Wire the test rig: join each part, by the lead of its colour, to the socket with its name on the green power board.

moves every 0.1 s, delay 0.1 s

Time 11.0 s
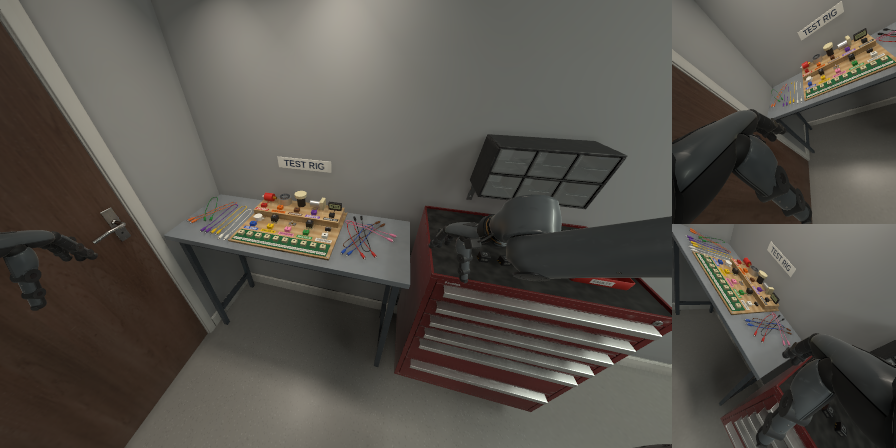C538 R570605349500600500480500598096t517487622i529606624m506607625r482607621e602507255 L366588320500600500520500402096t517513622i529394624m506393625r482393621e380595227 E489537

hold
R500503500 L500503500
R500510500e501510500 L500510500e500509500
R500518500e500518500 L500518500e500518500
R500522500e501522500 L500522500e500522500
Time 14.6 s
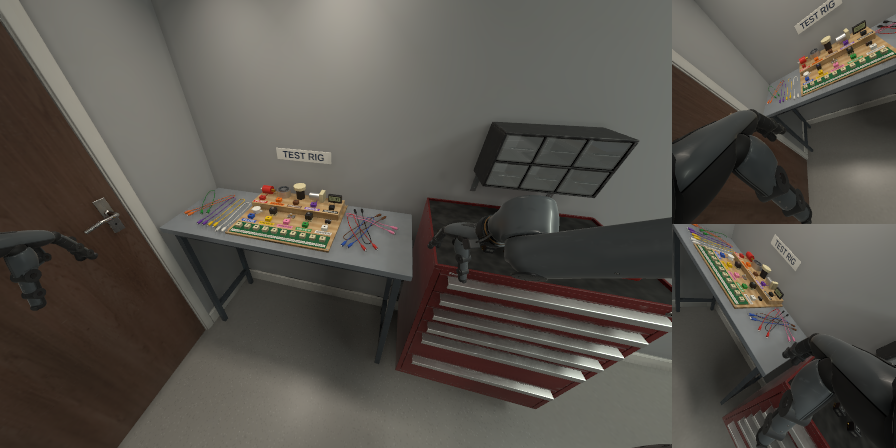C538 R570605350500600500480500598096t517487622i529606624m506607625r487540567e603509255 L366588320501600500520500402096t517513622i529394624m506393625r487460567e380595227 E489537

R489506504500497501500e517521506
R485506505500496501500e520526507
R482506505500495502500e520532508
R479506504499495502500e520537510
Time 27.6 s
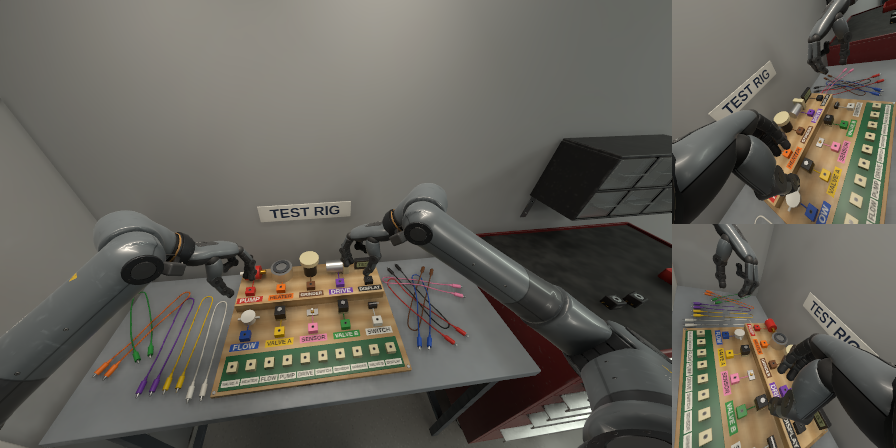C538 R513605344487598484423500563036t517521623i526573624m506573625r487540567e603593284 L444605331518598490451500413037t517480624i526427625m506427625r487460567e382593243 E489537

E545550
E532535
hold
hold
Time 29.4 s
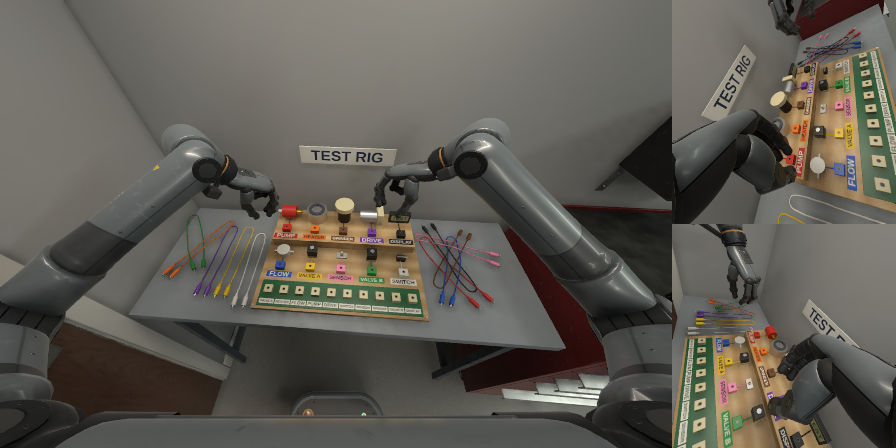C550 R531596346481597483432499574036t517521623i526573624m506573625r487540567e608587272 L448608351488599496418487444015t517468623i525438624m506437624r487460566e386582270 E500549

R491488507499498502500 L465513503501517507500
R490486507499498502500 L464514499500517505500r500500499
R489485507499498502500 L465516494500518503500
R490485506498498502500 L467518490499518501500
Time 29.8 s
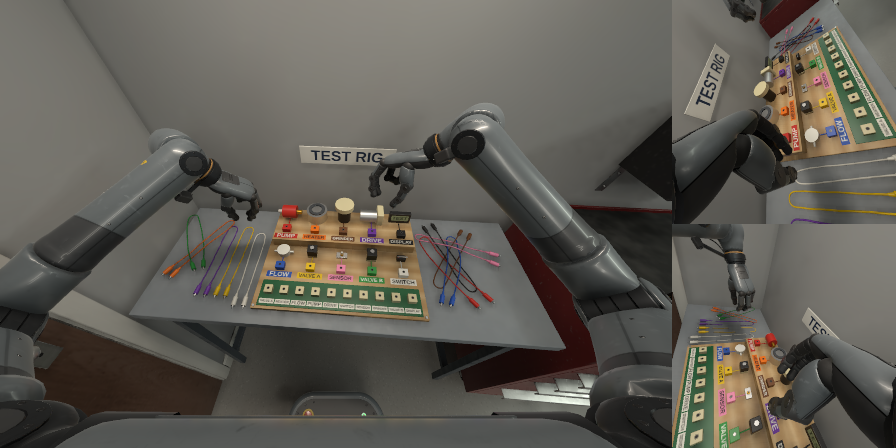C550 R528591350478596481430498571036t517521623i526573624m506573625r487540567e605585278 L433614353478597502408480465018t517470624i525436625m506436625r487460567e384579268 E500549

R490486504 L471521484497518500500
R490487502499499501500 L475523480497518498500
R491488501499499501500 L482526476496517496500
R492489501 L487527473496516494500
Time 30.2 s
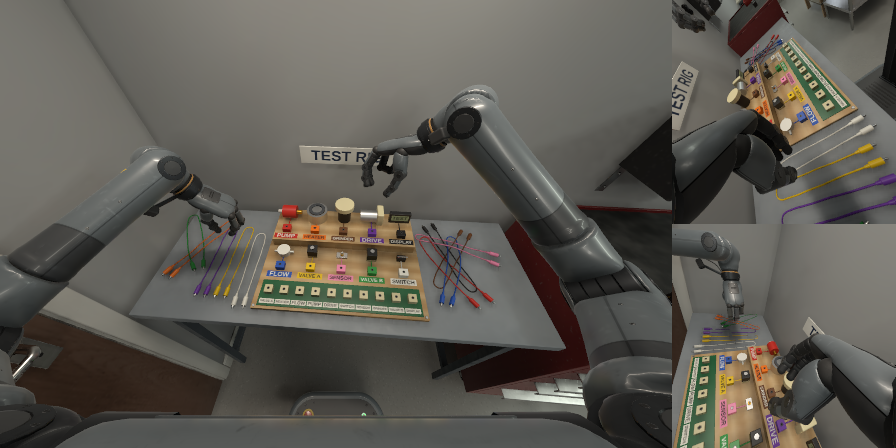C550 R523585352477595478428498570036t517521623i526573624m506573625r487540567e602583284 L420623347480598505402480492018t517470624i525436625m506436625r487460566e381579262 E500549

R492490500499499500500 L491528470496516493500
R493491500 L495528468496516492500
R494493500 L497525470496513493500
R496495499 L499522474496511493500
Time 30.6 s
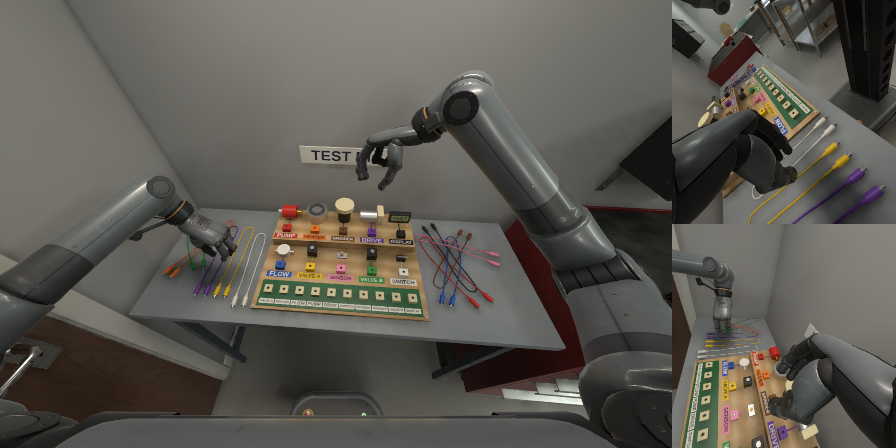C550 R520580352477594477427499569036t517521623i526573624m506573625r487540567e599581287 L416635334491600503402491517018t517470624i525436625m506436625r487460566e379582254 E500549

R497495499 L500515481497508495500
R497496499499500500500 L500509487498505497500
L500504494499502498500
hold
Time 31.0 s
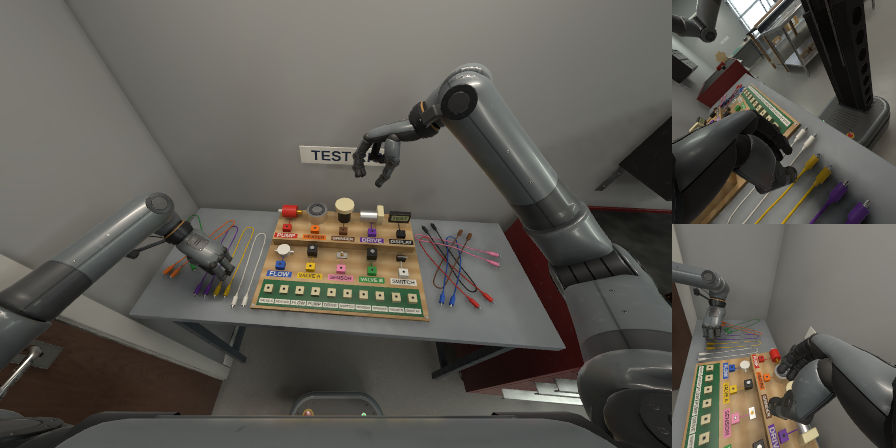C550 R518578352477594476428500569036t517521623i526573624m506573625r487540567e598580289 L416642325499600500405499530018t517470624i525436625m506436625r487460566e379584250 E500549

hold
L501505498
L502512495500499500500
R500499500 L503519491500498500500
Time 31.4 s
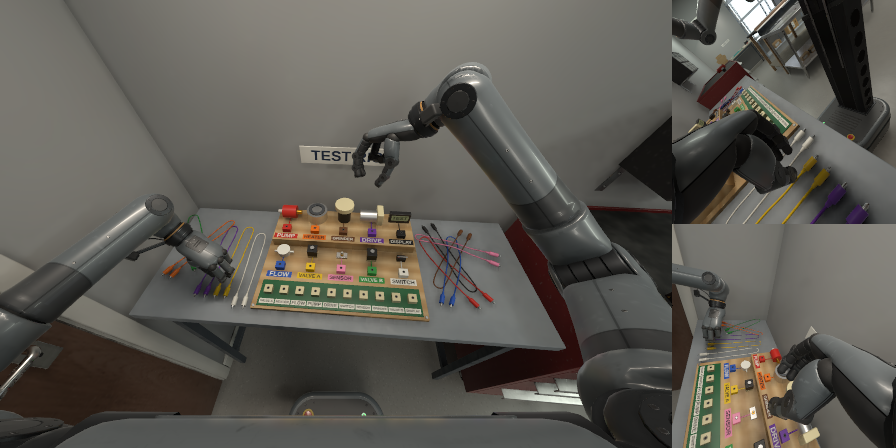C550 R518578351477594476428500569036t517521623i526573624m506573625r487540567e598580289 L416643324500600499405500530018t517470624i525436625m506436625r487460566e379584250 E500549

L504524489500498500500
L503524492500498500500
L502520495
L501514498
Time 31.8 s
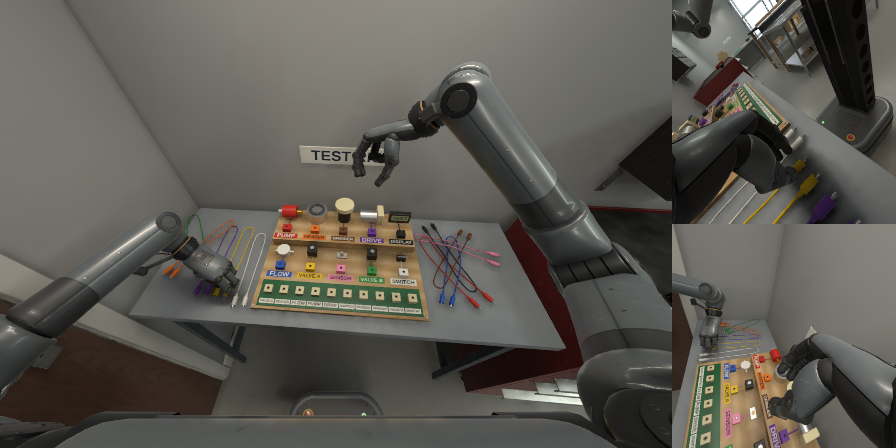C550 R518578352477594476428500569036t517521623i526573624m506573625r487540567e598580289 L418652321500600499404501528018t517470624i525436625m506436625r487460566e380588247 E500549

L501511499
L500507500
L499503501
hold
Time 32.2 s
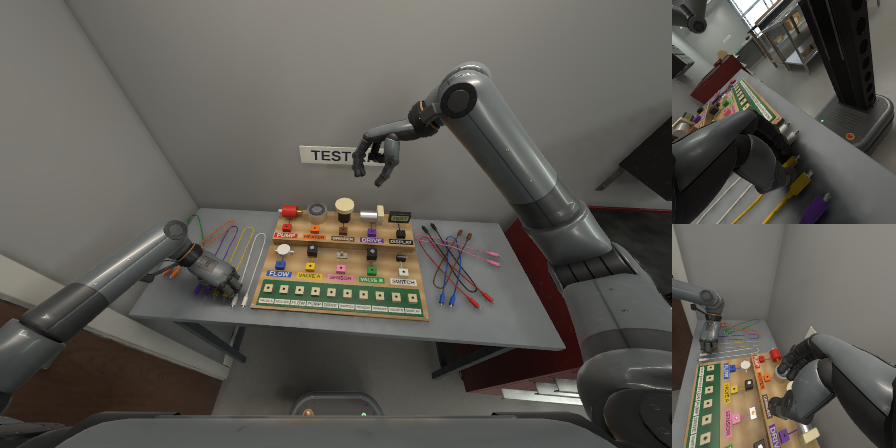C550 R518578352477594476428500569036t517521623i526573624m506573625r487540567e598580289 L418658320500600499404501527018t517470624i525436625m506436625r487460566e381590246 E500549

L500500500
hold
hold
hold
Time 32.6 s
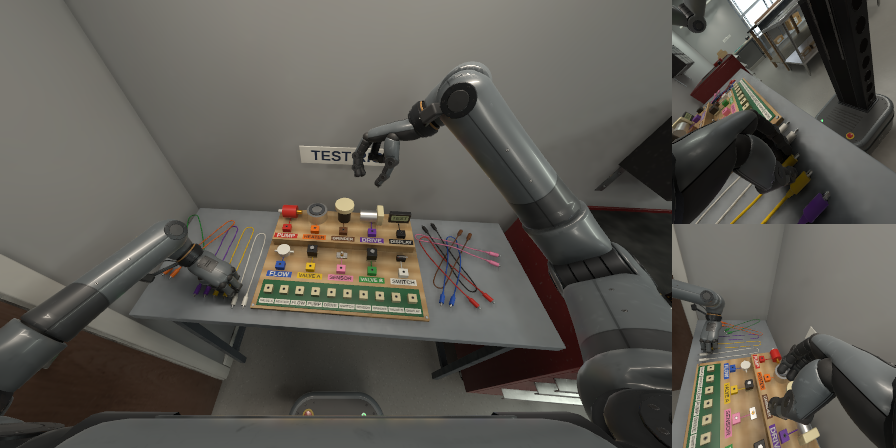C550 R518578352477594476428500569036t517521623i526573624m506573625r487540567e598580289 L418658320500600499404500527018t517470624i525436625m506436625r487460566e381590247 E500549

L500501500
L500503500
L500504499
L500500500
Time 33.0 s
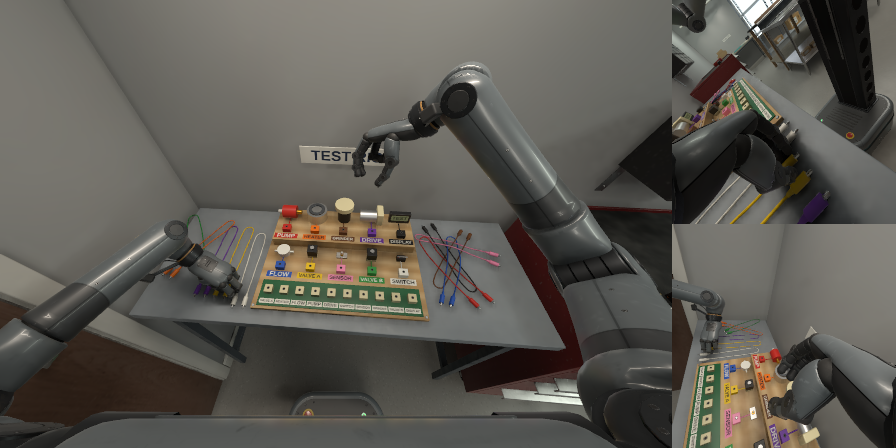C550 R518578352477594476428500569036t517521623i526573624m506573625r487540567e598580289 L418658320500600499404500527018t517470624i525436625m506436625r487460566e381590247 E500549

Lt499500500
hold
hold
hold
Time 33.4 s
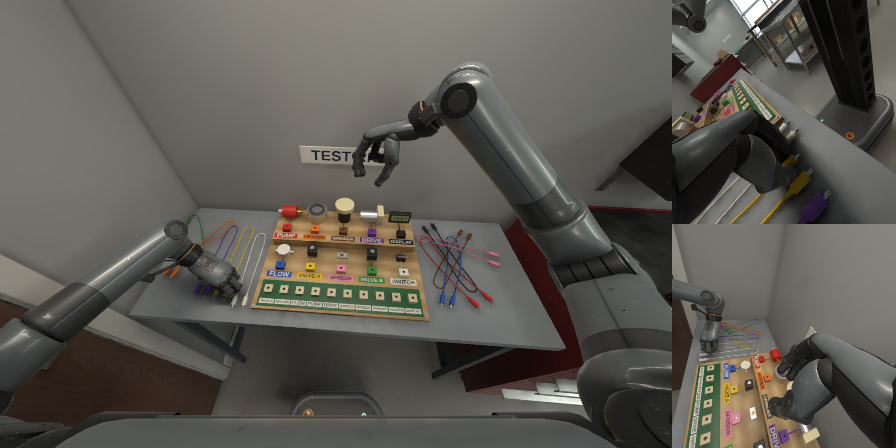C550 R518578352477594476428500569036t517521623i526573624m506573625r487540567e598580289 L418658320500600499404500527018t517470624i525436625m506436625r487460566e381590247 E500549

Lt500501500
hold
Lt500496500i500505500m500504500
L500500499t500495500i499506500m500505500
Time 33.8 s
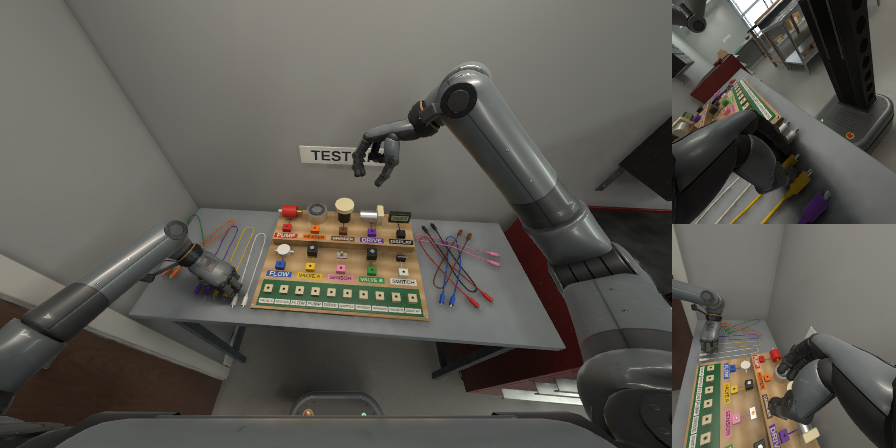C550 R518578352477594476428500569036t517521623i526573624m506573625r487540567e598580289 L418658320500600499404500527018t517470624i525436625m506436625r487460566e381590247 E500549

Li499506500m500505500
L500501500t500499500i500503500m500505500
Lt501500500i500501499m500505500
L500502500m500506500
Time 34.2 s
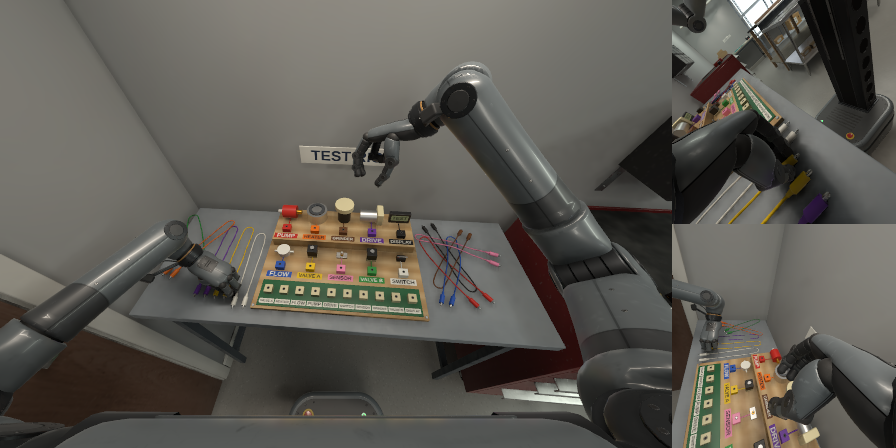C550 R518578352477594476428500569036t517521623i526573624m506573625r487540567e598580289 L418658320500600499404500527010t516468624i525441625m506442625r487460566e381590247 E500549

Lt501495499i500505499m500501499
Lt501489497i499507498m500502498r500500498
Lt501483495i499509498m500504497r500500497
Li499508497m500506497r500500497
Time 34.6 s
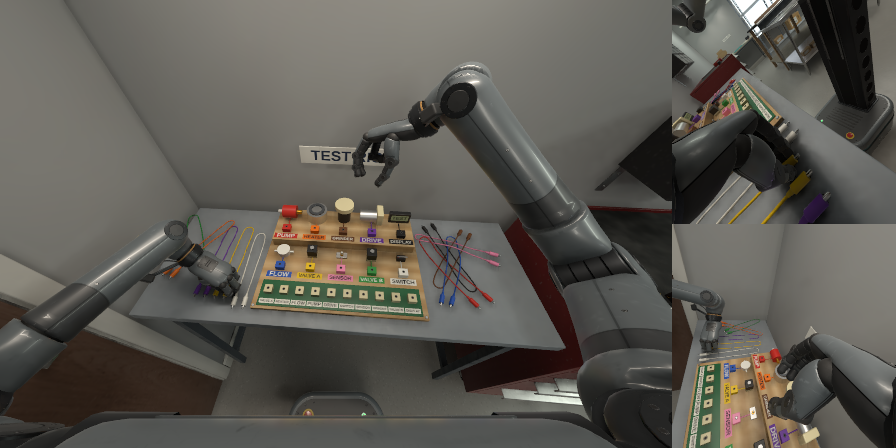C550 R518578352477594476428500569036t517521623i526573624m506573625r487540567e598580289 L418658320500600499404500527008t516467624i524442625m506444625r487460565e381590247 E500549

Lr500500497
L500501500i499509497r500500497
Lt502485495r500500497
Li499508497r500500497
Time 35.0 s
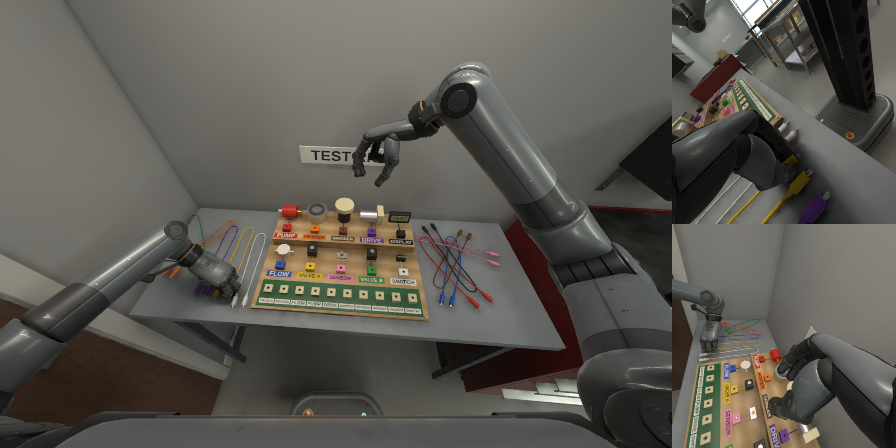C550 R518578352477594476428500569036t517521623i526573624m506573625r487540567e598580289 L418658320500600499404500527007t516467624i524442625m506444624r487460561e381590247 E500549

hold
Lr500499497
hold
hold
L500498500r500499499
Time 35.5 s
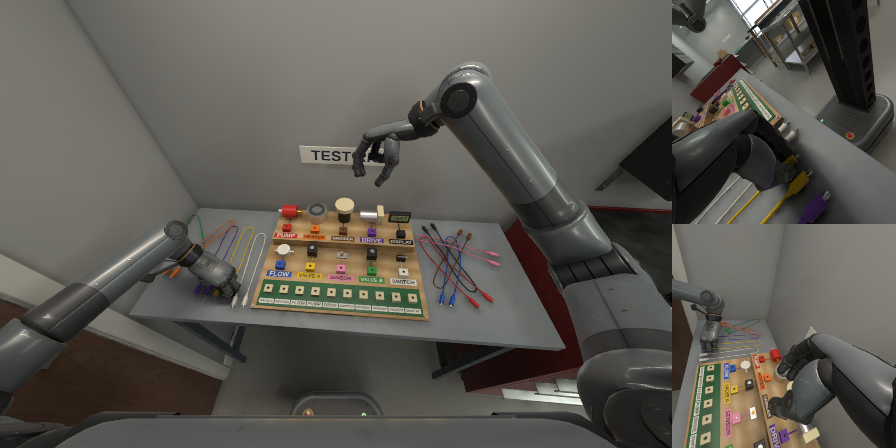C550 R518578352477594476428500569036t517521623i526573624m506573625r487540567e598580289 L418658320500600499404500527007t516466623i524442625m506444624r487459558e381590247 E500549

L500496501499499500500
L500493502498498500500
L500490503498497500500
L499487503497495500500
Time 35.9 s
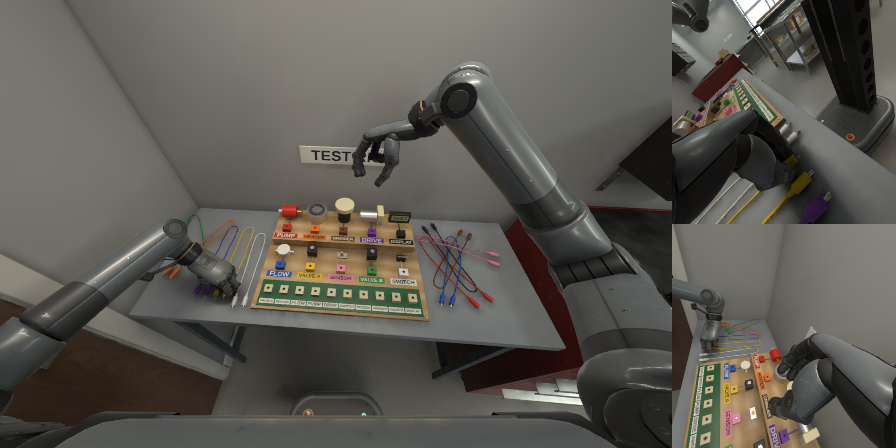C550 R518578352477594476428500569036t517521623i526573624m506573625r487540567e598580289 L418657320500600498403501525007t516466623i524442625m506444624r487458557e381589247 E500549

L499484504496494499500
L500481505496494499500
L500479506495492499500
L500476506494491499500
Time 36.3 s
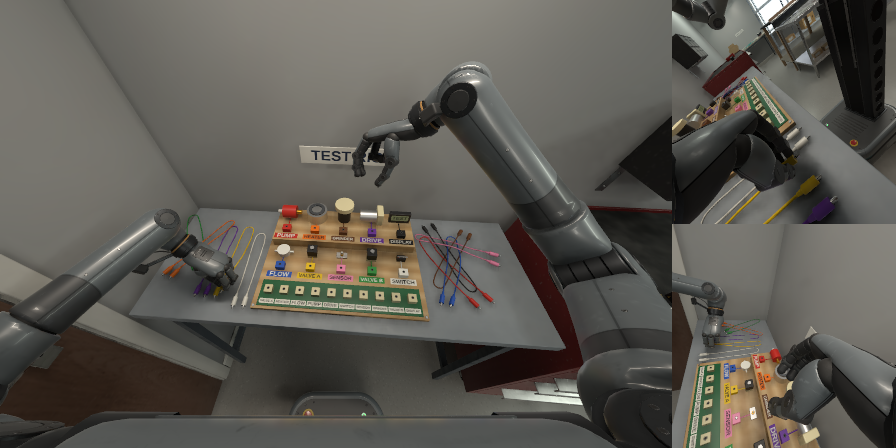C550 R518578352477594476428500569036t517521623i526573624m506573625r487540567e598580289 L417650322501600493402503517007t516466623i524442625m506444624r487458557e380587248 E500549

L499472507494490499500
L499468509493489498500
L499465509492488498500
L498462510491487498500
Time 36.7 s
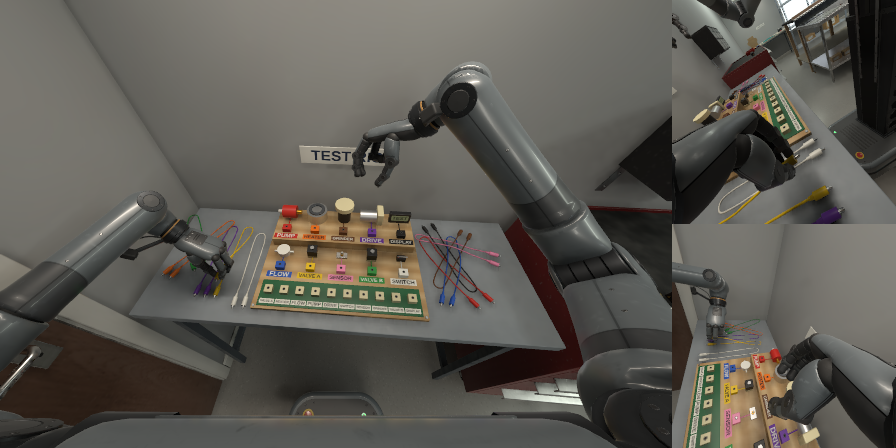C550 R518578352477594476428500569036t517521623i526573624m506573625r487540567e598580289 L417638325505599484400506502007t516466623i524442625m506444624r487458557e379584250 E500549

L498460511490486497500
L498457512490485497500
L498455512490485497500e496482509
L498454512489485496500
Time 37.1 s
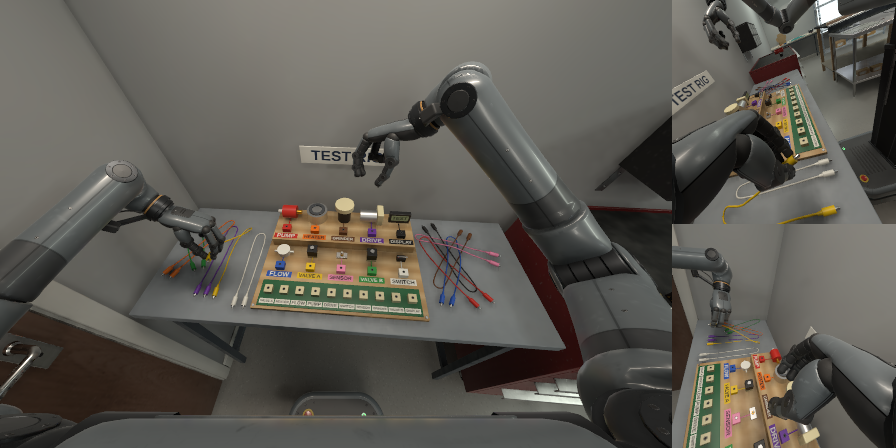C550 R518578352477594476428500569036t517521623i526573624m506573625r487540567e598580289 L417620329513595472402508480007t516466623i524442625m506444624r487458557e378579254 E500549

L498453513489484496500
L499452512490484496500
L499451512490485495500
L499451512490485495500
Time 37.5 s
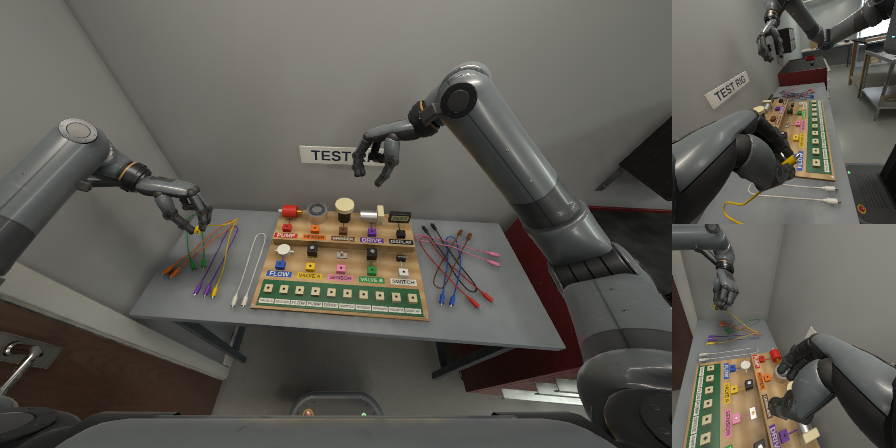C550 R518578352477594476428500569036t517521623i526573624m506573625r487540567e598580289 L417599334527589462410508456007t516466623i524442625m506444624r487458557e377572257 E500549

L499449512490485495500
L499449511490486495500
L500449511491486494500e500482508
L500448510492486494500e500481507
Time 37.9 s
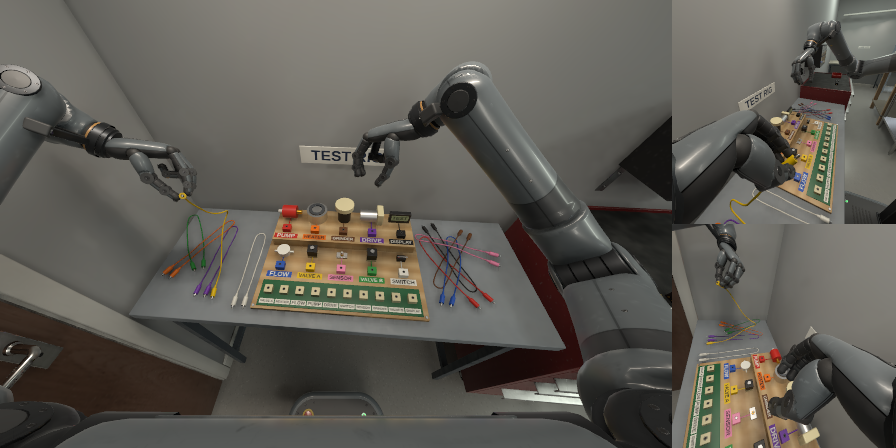C550 R518578352477594476428500569036t517521623i526573624m506573625r487540567e598580289 L417579339540581457421507439007t516466623i524442625m506444625r487458557e377565262 E500549

L501448509492487495500e500480505
L502447508493488495500
L503447507493488495500
L504447505494488495500
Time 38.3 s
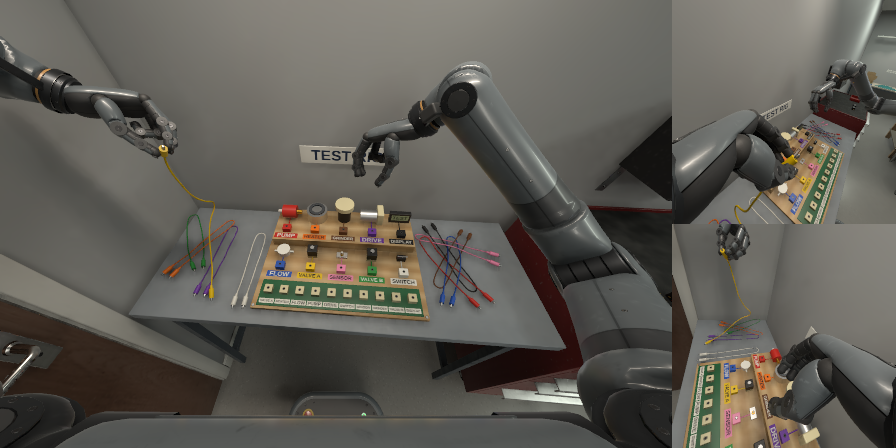C550 R518578352477594476428500569036t517521623i526573624m506573625r487540567e598579289 L418553343557570457437504422007t516466623i524442625m506444624r487458557e377556265 E500549

L504447504495489495500
L506447503496489496500
L508448501496489496500
L511447499497490496500e503478504
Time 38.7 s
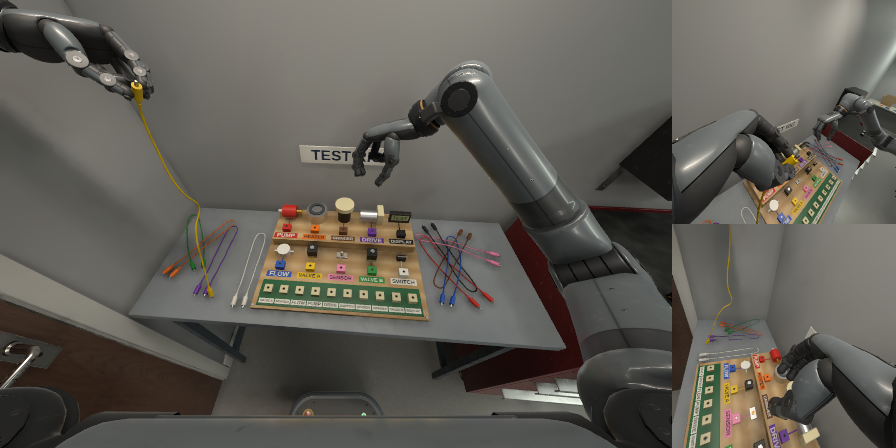C550 R518578352477594476428500569036t517521623i526573624m506573625r487540567e598579289 L420529346568563463451501413007t516466623i524442625m506444625r487458557e378549268 E500549

L513447498497491496500
L516449497498491497500
L519452496499490497500
L522453495499490497500
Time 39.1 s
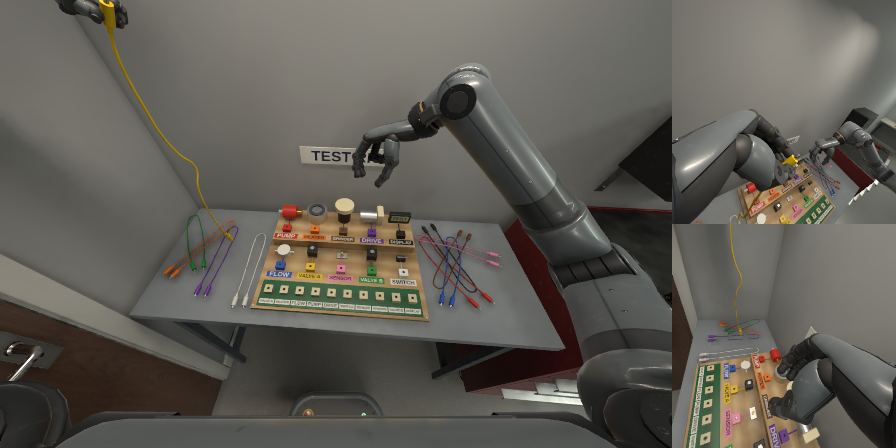C550 R518578352477594476428500569036t517521623i526573624m506573625r487540567e598580289 L426507345576558470464499407007t516466623i524442625m506444625r487458557e380541271 E500549

L525456494499491498500
L529459493500492498500
L533461493500492497500
L535464493500491497500
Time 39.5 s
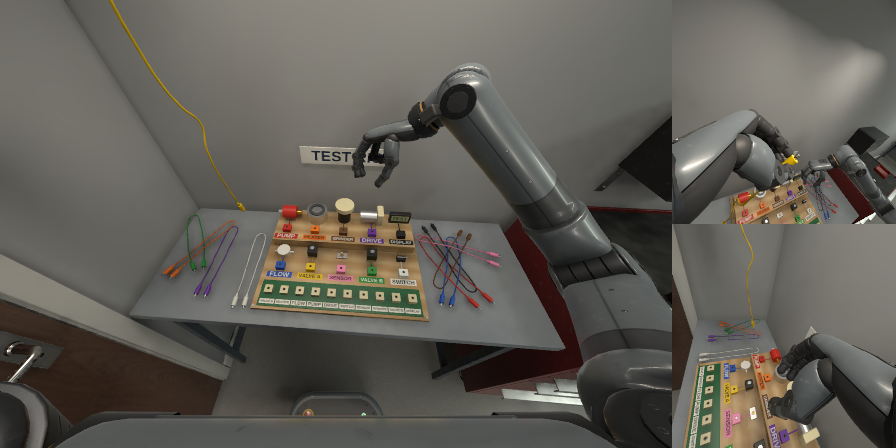C550 R518578352477594476428500569036t517521623i526573624m506573625r487540567e598580289 L435490344581555479476498403007t516466623i524442625m506444625r487458557e384533274 E500549

L538467492500491497500
L541471492500492496500e510484505
L544473492500493496500e511484505
L544476492500493496500
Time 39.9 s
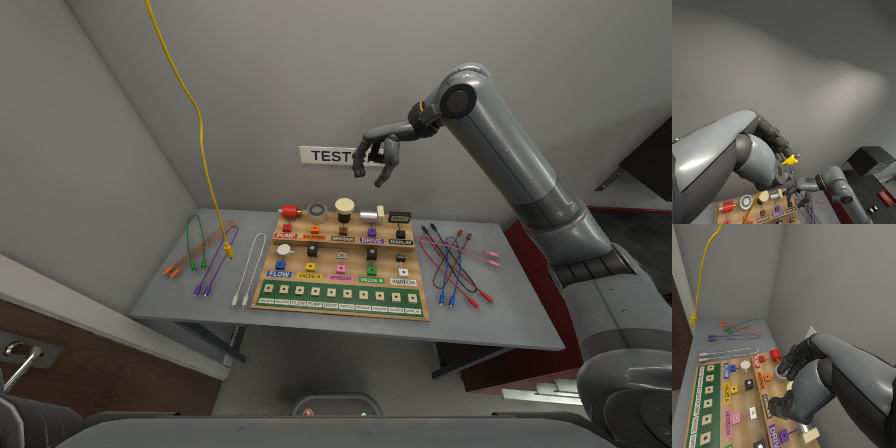C550 R518578352477594476428500569036t517521623i526573624m506573625r487540567e598580289 L451474341585551489488498401007t516466623i524442625m506444625r487458557e388526277 E500549

L545479493501493495500
L544483494501494495500
L541486494500495496500
L538488495500495496500
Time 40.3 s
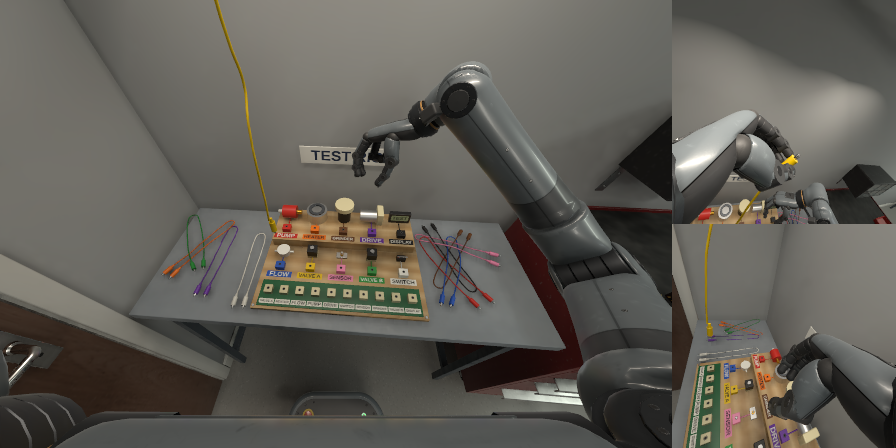C550 R518578352477594476428500569036t517521623i526573624m506573625r487540567e598580289 L473463338589545499500499400007t516466623i524442625m506444625r487458557e394520281 E500549

L535489495501496496500
L532492496501496496500
L528494496500497496500
L524494497500498496500
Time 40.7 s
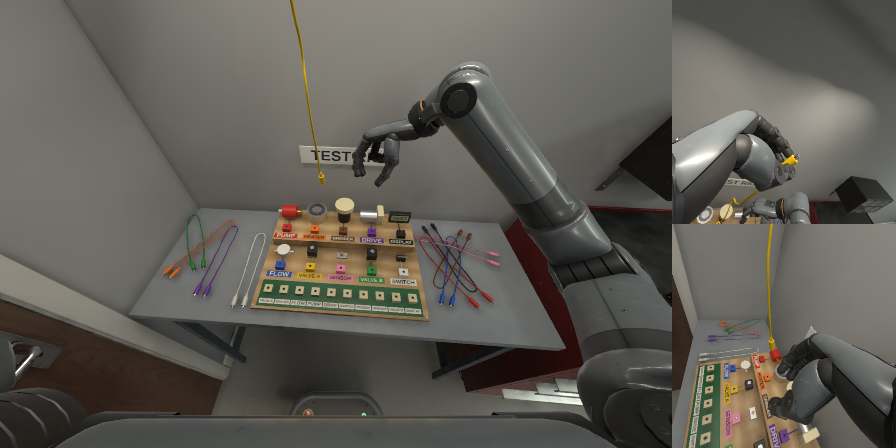C550 R518578352477594476428500569036t517521623i526573624m506573625r487540567e598580289 L489458336591541506506499400007t516466623i524442625m506444625r487458557e401515285 E500549

L520495498501498497500e508493502
L517496498501498498500t503485495i499507498m500507496r500499500
L514497497500498498500
L510498498500499498500
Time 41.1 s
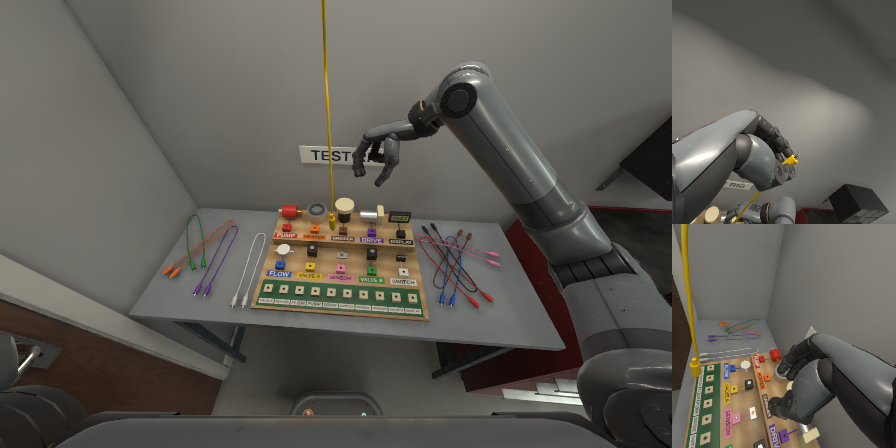C550 R518578352477594476428500569036t517521623i526573624m506573625r487540567e598580289 L498456335593537509509500400007t516466623i524442625m506444624r487458557e405512286 E500549

L507499499
L503500500500500499500
L500500500
hold
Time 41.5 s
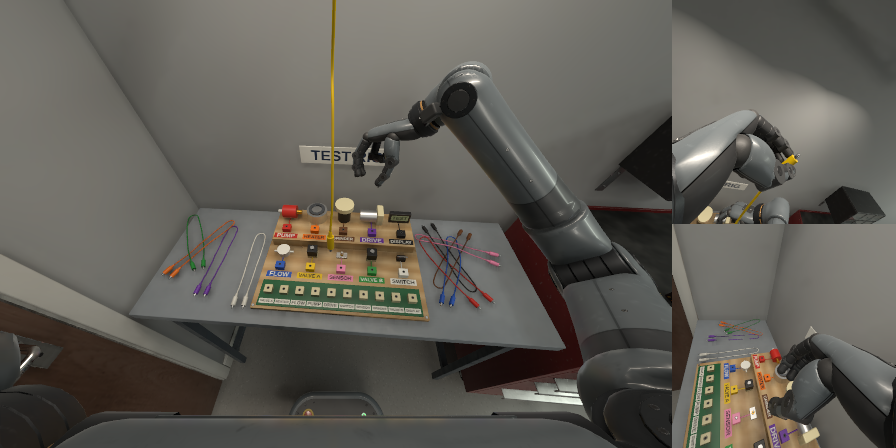C550 R518578352477594476428500569036t517521623i526573624m506573625r487540567e598580289 L502455335593535509510499401007t516466623i524442625m506444624r486457557e406512287 E500549

hold
hold
hold
hold
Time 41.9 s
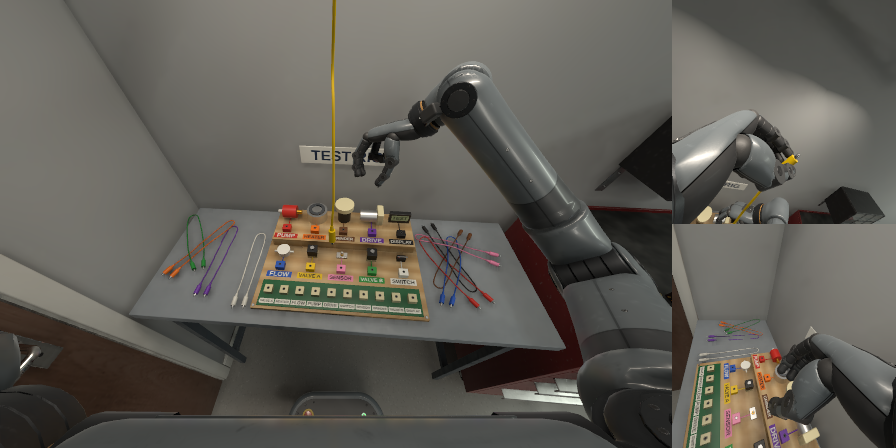C550 R518578352477594476428500569036t517521623i526573624m506573625r487540567e598580289 L501455335593534509510499401007t516466623i524442625m506444624r486457557e406512287 E500549

hold
hold
R494501490499500500500
R488503479498499500500
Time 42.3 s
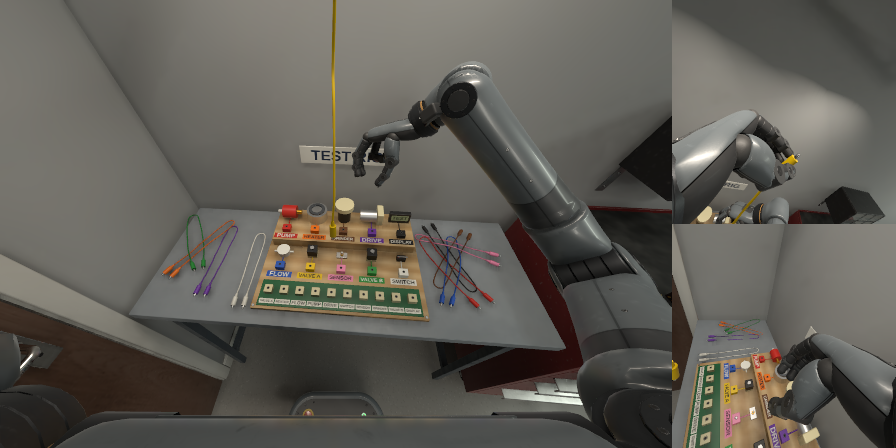C550 R518578352477594476428500569036t517521623i526573624m506573625r487540567e598580289 L501455335593534509510499401007t516466623i524442625m506444624r486457557e406512287 E500549

R484504471497499500500
R482504468496499500500
R483504470496499500500
R487503476496499500500
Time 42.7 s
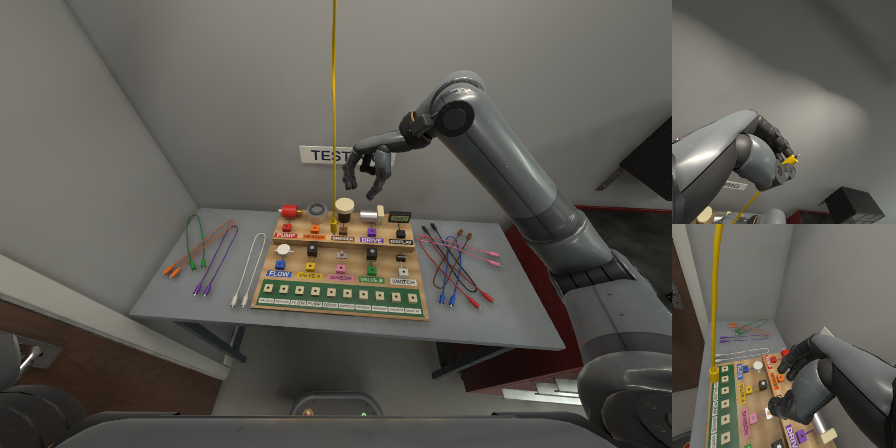C550 R511579340477593472427503568036t517521623i526573624m506573625r487540567e599582287 L501455335593534509510499401007t516466623i524442625m506444624r486457557e406512287 E500549

R493502487
R498501496
hold
R500499500
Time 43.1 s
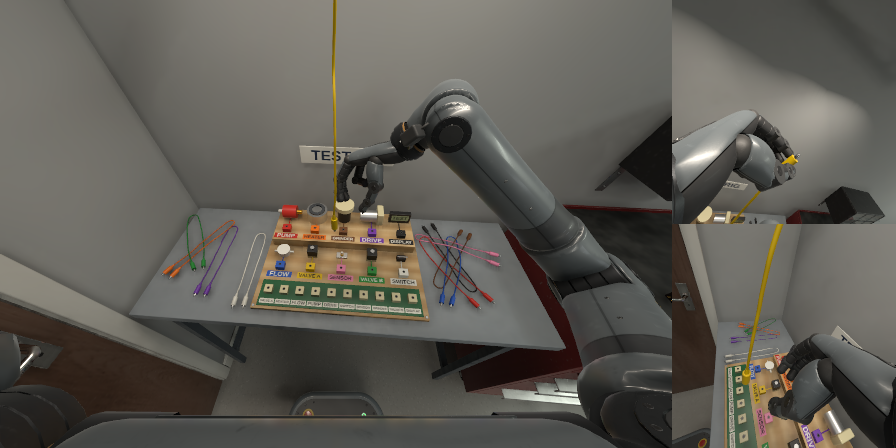C550 R508581333478592468426505567036t517521623i526573624m506573625r487540567e599583286 L501455335593534509510499401007t516466623i524442625m506444624r486457557e406512287 E500549

hold
hold
hold
hold
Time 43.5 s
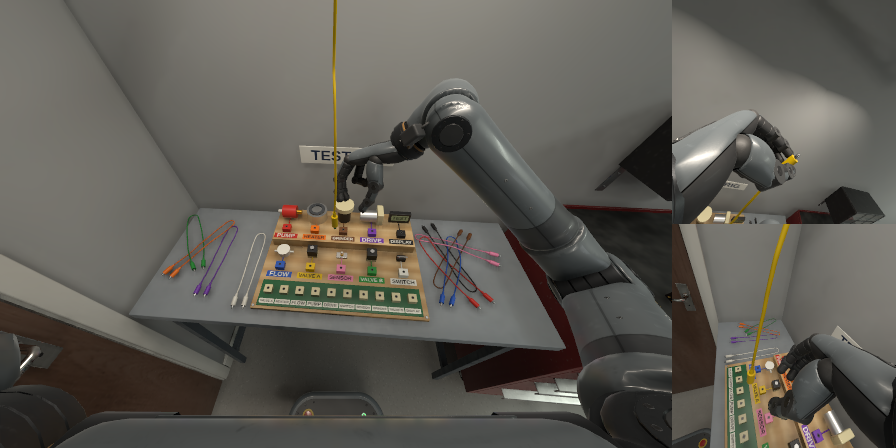C550 R508580333477592468426505567036t517521623i526573624m506573625r487540567e599583287 L501455335593534509510499401007t516466623i524442625m506444624r486457557e406512287 E500549

hold
hold
Lt502485495i499509497m500506497
hold
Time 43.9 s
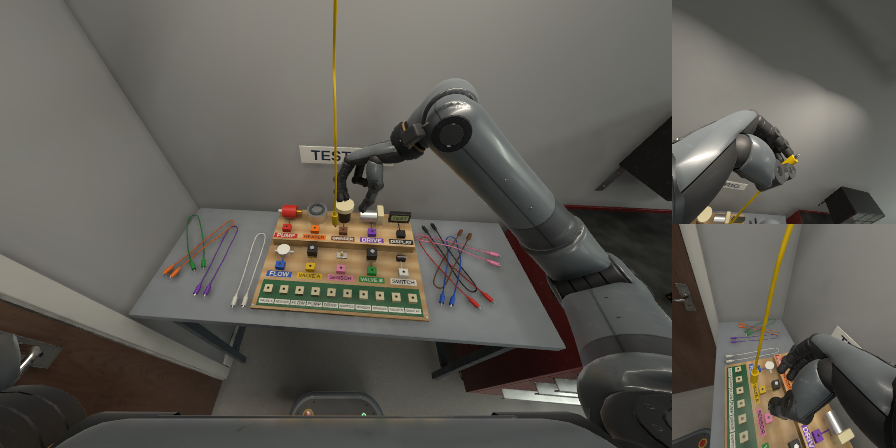C550 R508580333477592468426505567036t517521623i526573624m506573625r487540567e599583286 L501455335593534509510499401007t516466623i524442625m506444624r486457557e406512287 E500549

hold
hold
R492502500504502501500
R485504499507503502500
